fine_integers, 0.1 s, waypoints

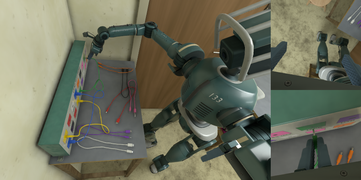R 514 -575 134, 46 -12 -88, -25 -97 1, 8. L 340 279 445, 0 0 -100, 0 -100 0, 110. Base. Camera 560 215 740, -33 -56 -76, -93 34 15
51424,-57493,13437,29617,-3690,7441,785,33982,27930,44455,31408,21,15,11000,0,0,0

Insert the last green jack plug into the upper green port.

52984,-57750,13537,29623,-3680,7447,0,33948,27902,44486,31408,18,14,11000,-44,22,0
